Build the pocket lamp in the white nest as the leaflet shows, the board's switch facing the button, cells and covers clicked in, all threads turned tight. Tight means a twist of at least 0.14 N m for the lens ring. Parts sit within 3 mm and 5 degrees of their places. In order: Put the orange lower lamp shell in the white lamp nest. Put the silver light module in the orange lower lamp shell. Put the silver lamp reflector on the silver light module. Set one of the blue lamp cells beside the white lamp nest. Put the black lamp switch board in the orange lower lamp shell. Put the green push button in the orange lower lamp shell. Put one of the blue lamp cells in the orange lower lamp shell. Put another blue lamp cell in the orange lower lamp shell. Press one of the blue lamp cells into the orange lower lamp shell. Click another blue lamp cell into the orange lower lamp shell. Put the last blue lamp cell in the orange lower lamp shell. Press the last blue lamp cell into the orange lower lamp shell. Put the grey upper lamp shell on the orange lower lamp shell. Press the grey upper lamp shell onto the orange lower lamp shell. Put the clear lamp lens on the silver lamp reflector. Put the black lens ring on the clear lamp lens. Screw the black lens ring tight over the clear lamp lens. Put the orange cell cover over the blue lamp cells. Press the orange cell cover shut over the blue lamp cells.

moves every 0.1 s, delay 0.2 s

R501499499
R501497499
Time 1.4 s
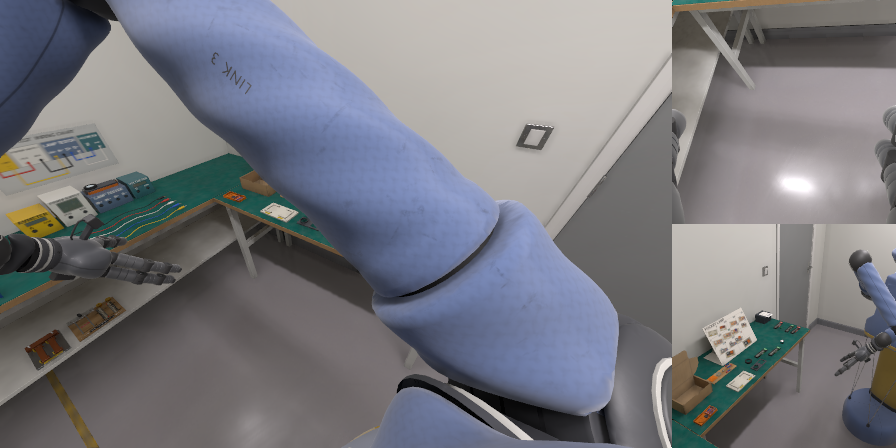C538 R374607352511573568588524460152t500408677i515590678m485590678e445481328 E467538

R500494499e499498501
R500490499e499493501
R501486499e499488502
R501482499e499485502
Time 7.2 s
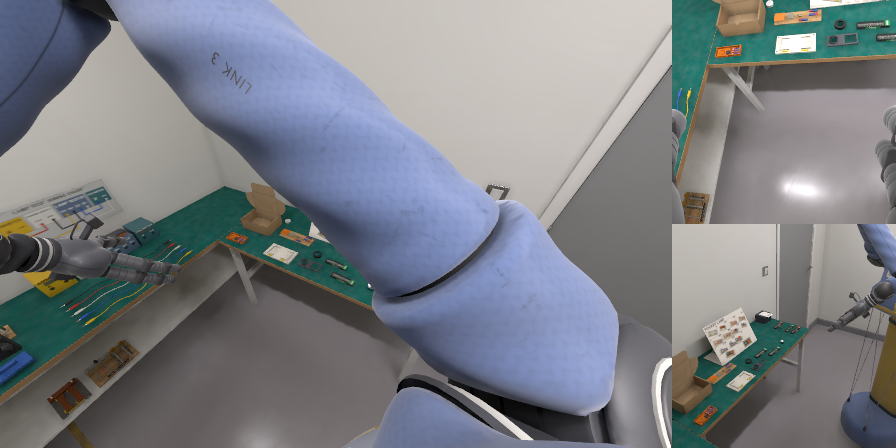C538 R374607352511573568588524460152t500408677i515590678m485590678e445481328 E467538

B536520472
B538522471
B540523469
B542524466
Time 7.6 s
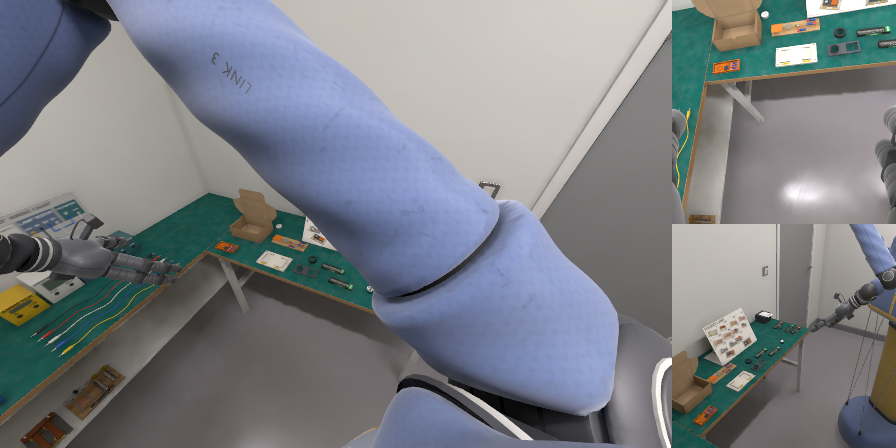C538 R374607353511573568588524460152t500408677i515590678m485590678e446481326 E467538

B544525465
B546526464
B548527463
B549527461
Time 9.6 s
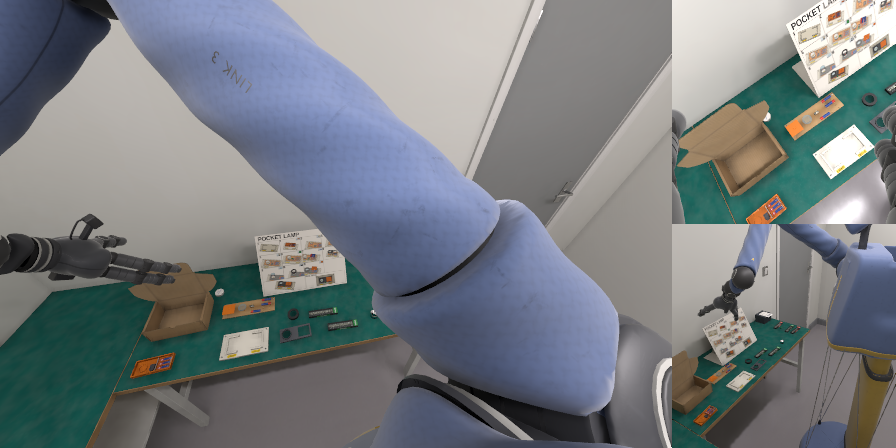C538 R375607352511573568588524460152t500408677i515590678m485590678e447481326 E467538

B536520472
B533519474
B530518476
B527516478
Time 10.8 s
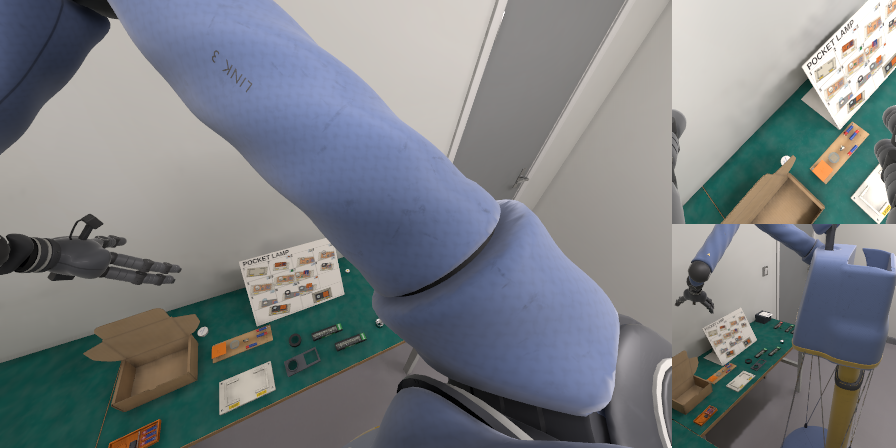C538 R375607352512573568588524460152t500408677i515590678m485590678e446480327 E467538

hold
hold
hold
hold
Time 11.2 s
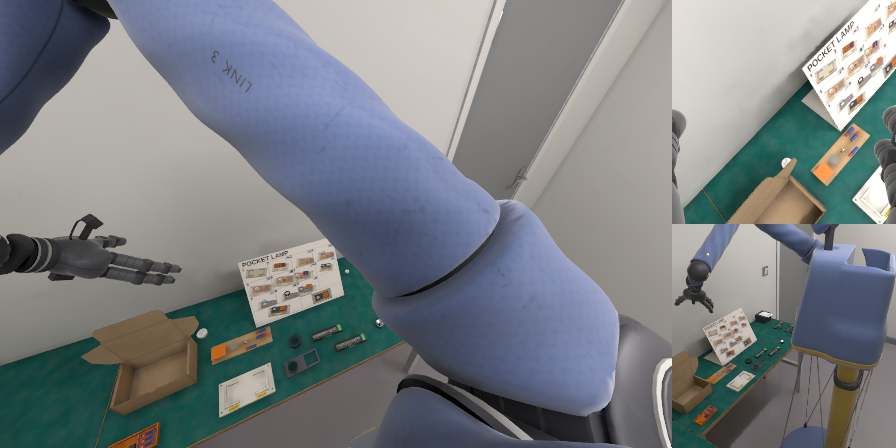C538 R375607352511573568588524460152t500408677i515590678m485590678e445481327 E467538

E501500
E514509
E541526
E572544
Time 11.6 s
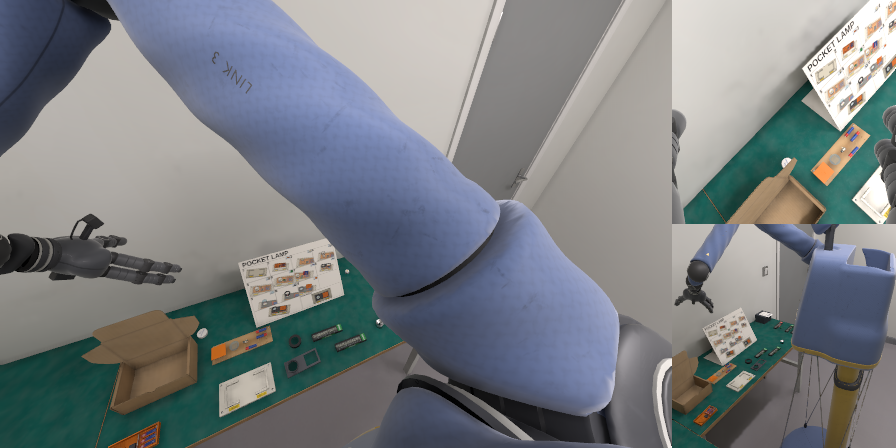C538 R375607352512573568588524459152t500408677i515590678m485590678e445481328 E467538

E591556
E591556
E569543
hold
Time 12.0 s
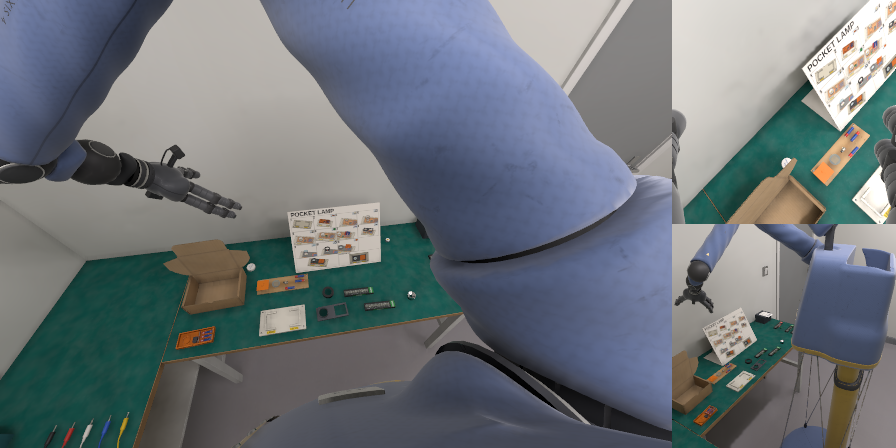C548 R416603385531573561572524435152t500408677i515590678m485590678e477477341 E484548

hold
hold
hold
hold
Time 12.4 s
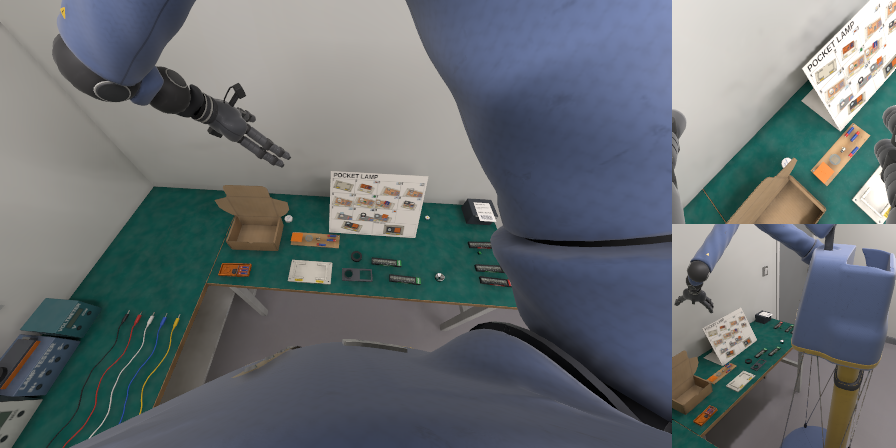C555 R446601398542573554559524423152t500408677i515590678m485590678e497475344 E495555

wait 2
R495507494499500502500t500508500i500492500m500492500e496501499
R490518490498500506500t500512500i500488500m500488500e499505503
R485528486495500514500t500511500i500489500m500489500e521511519
R483534483492499522500t500509499i500490499m500490499e547516534
R485533485491498527500t500507499i500489499m500489499e564520541
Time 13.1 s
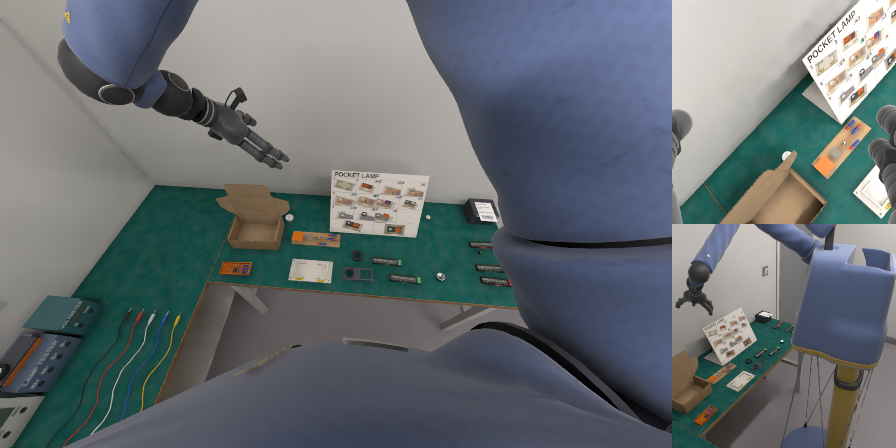C555 R444605397539575553558525422144t500416677i515582679m485582679e496476344 E495555

R488530487490497529500t500506500i500489500m500489500e575525542
R489527487489497530500t500506500i500488500m500488500
R488526486489497530500t500507500i500488500m500488500
R487526486490498530500t500508500i500488500m500488500
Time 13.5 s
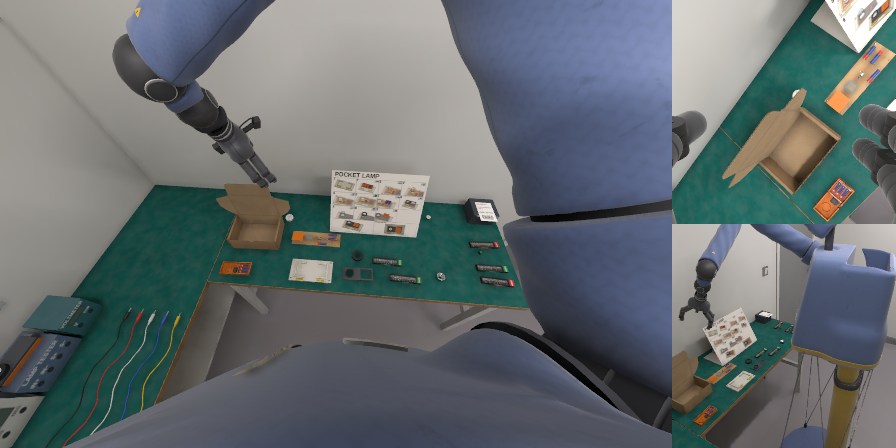C555 R436621390507590543549534420120t500426677i515569678m485569678e520484359 E495555

R487527487490498529500t500508500i500488500m500488500e579561530
R486528487489498527500t500509500i500488499m500488499
R485529487490498527500t500509500i500488494m500488494
R484533486490499526500t500510500i500495499m500495499e559582513
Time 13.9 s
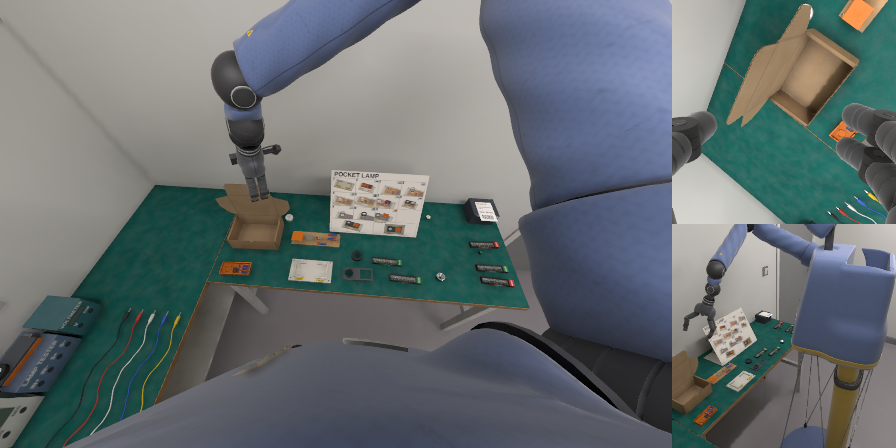C555 R430632385472591530536540416100t500434677i515556678m485556678e552504374 E495555

R481539483489501523500t500510500i500496495m500496495e536569508
R477543481489502518500t500510499e510552506
R473546479490503511500t500507496i500499499m500499499e492547505
R472549477491504504500t500509499i500493497m500493497e477548505
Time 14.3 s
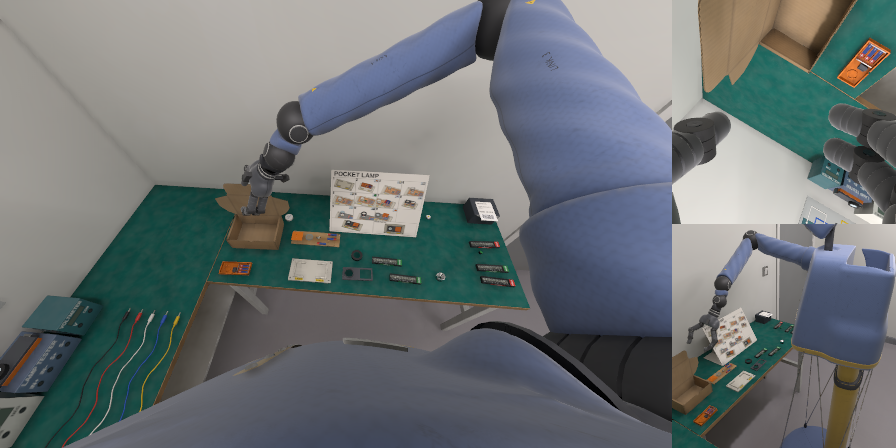C555 R421648377437576515521535409075t500446677i515544675m485544675e571534380 E495555

R472549476491505498500t500504495i500500499m500500499e467543504
R473545478492505493500t500508500i500495499m500495499e455529502
R475543479494505486500t500499498i500503500m500503500e439514500
R476537481496506481500t500498498e428503497
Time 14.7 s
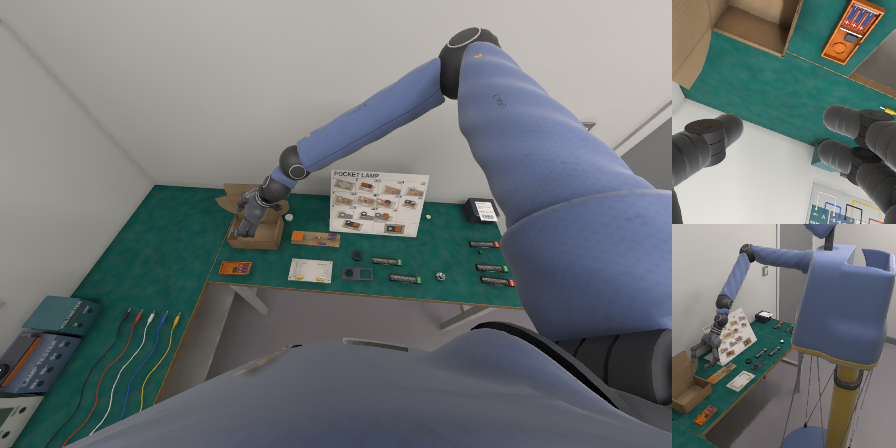C555 R409670368432573508513523403060t500456674i515539671m485539671e561553382 E495555

R476536481496506478500t500498497e426516491
R476537481497506476500e425537484
R476538483497506474500t500500499e425552477
R478539484497506475500e427562469
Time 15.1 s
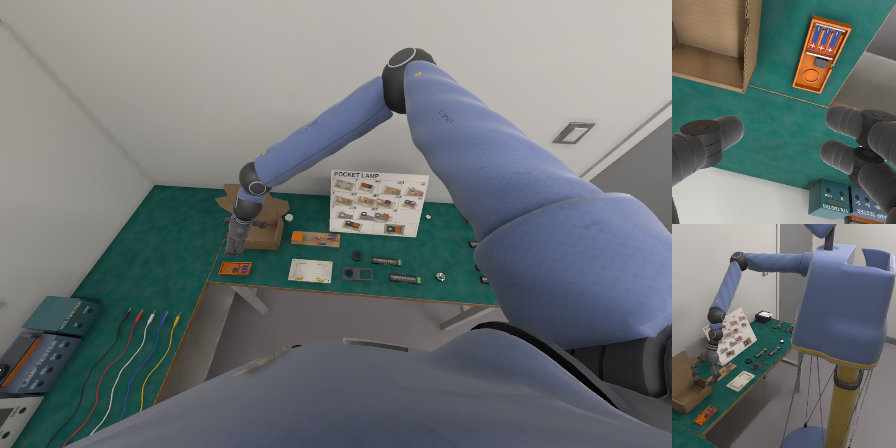C555 R400688359453588506509511401062t500457671i515541671m485541671e532560380 E495555

R480541484497506477500e432564462
R485542487498505482500e440549462
R491542492499504487500
R497536496499503492500
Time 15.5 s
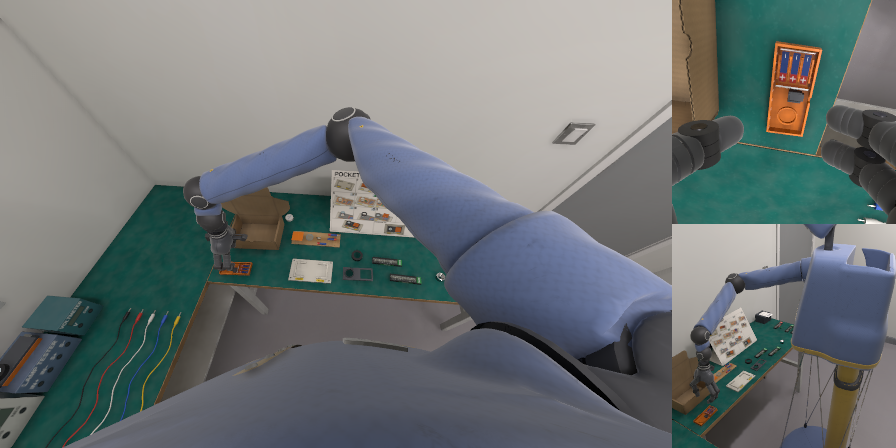C555 R391707352487599502503503400062t500457670i515542671m485542671e503585367 E495555

R500529498499502497500
R502517500
hold
hold
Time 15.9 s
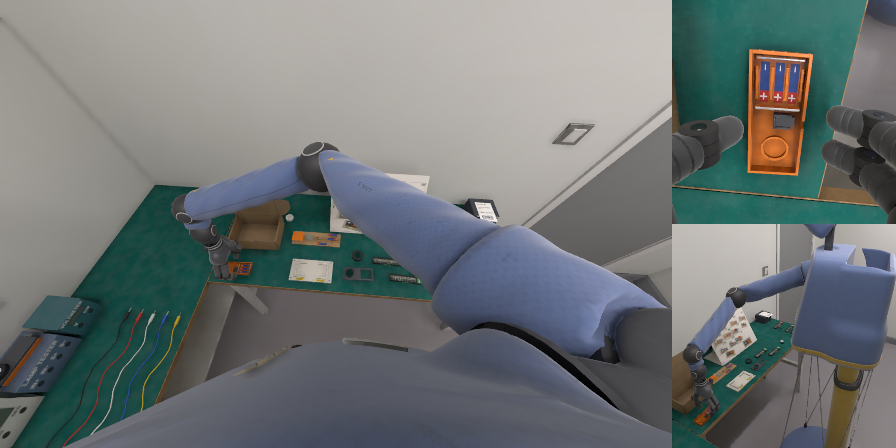C555 R389724351500600500499500400063t500457670i515542671m485542671e489597357 E495555

hold
hold
hold
hold
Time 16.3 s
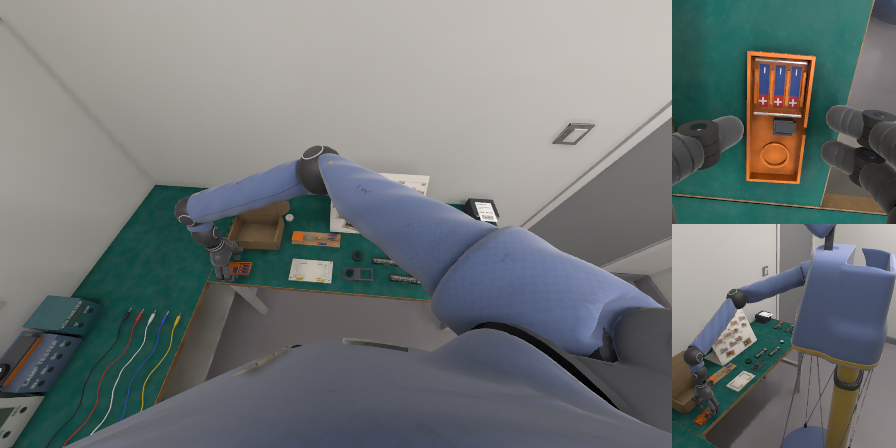C555 R389726350500600500499500400063t500457670i515542671m485542671e489598357 E495555

R500497499
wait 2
R501499499
hold
R500500500
R498503502500501499500
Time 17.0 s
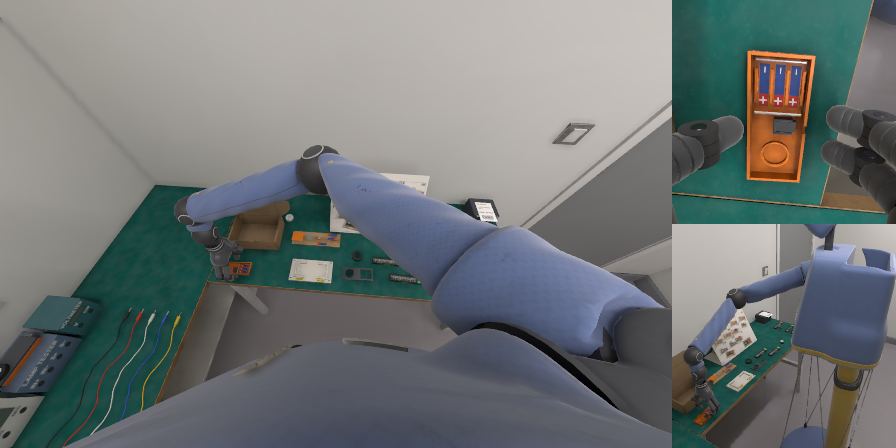C555 R389725350500600500499500400063t500457670i515542671m485542671e489598357 E495555

R496506503
R496507502e495509493
R498507502e498513494
R499507500e500515494
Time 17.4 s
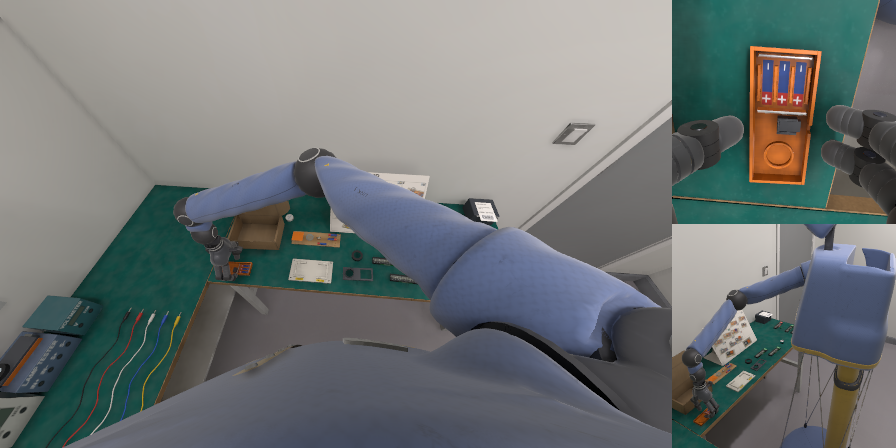C555 R388727352501600500498500400063t500457670i515542671m485542671e487599355 E495555

R501507499e502514495
R501507499e502513495
R501505500t500502497i500499499m500499499e500512495
R501504499t500503499i500498500m500498500e499508496
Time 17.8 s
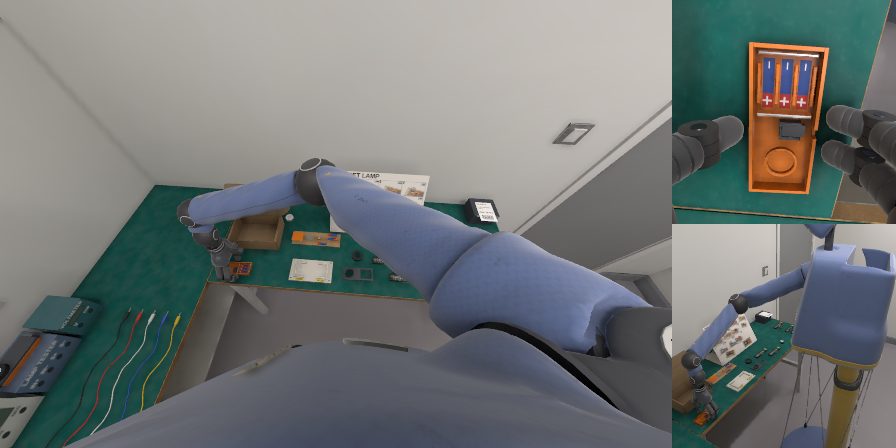C555 R387731352501600500498500400063t500457670i515542671m485542671e487604353 E495555

R501502499t500501499i500499498m500499498
R500501499t500505495i500491490m500491490
R501502499t500509494i500499500m500499500
Rt500504499i500498501m500498501
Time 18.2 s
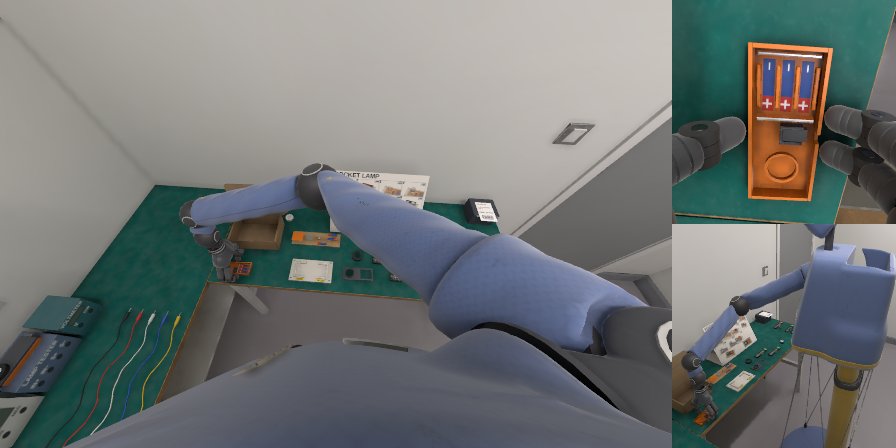C555 R387733352501600500498500400058t500459668i515540669m485540669e487607352 E495555

Rt500506500i500497502m500497502
Ri500493499m500493499
Rt500506499i500493498m500493498
Rt500506498i500494497m500494497
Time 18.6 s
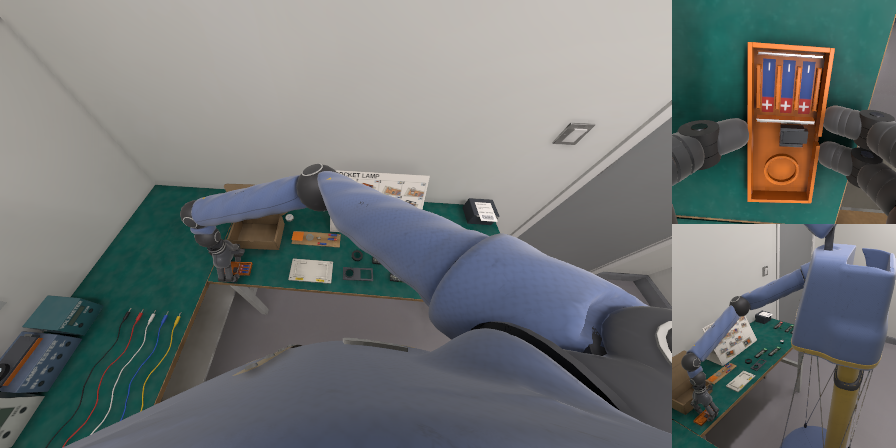C555 R388733352501600500498500400052t500463666i515538668m485537668e487608351 E495555

hold
Rt500507497
hold
R501496499
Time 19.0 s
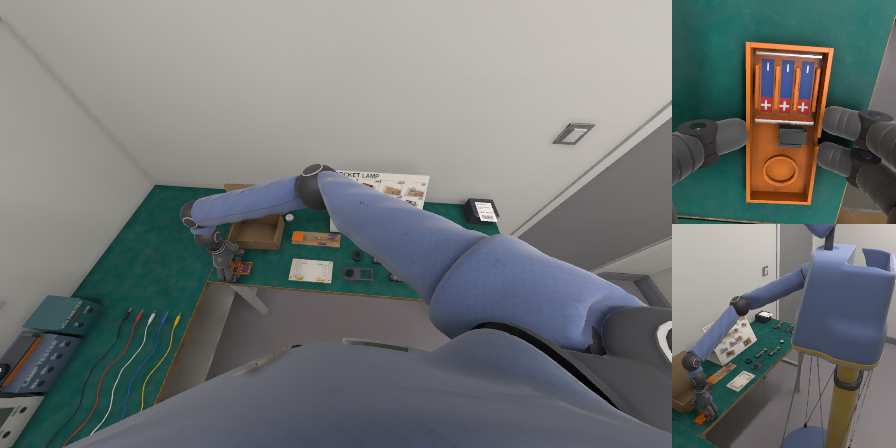C555 R388733352501600500498500400051t500462666i515536667m485536667e487608352 E495555

R504487499
R511478500500501503500e519487518
R521474500500501508500e541476533
R530474499500500512500e559476538
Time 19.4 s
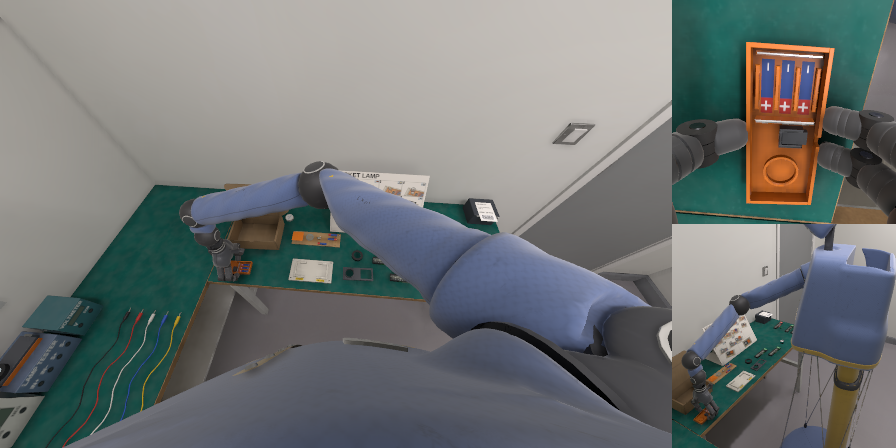C555 R389730352500600500498500400051t500462665i515536667m485536667e489607353 E495555

R532479498500500514500i500494497m500494497e571488533
R530484498499500516500
R528487498499500517500
R528488498500501517500
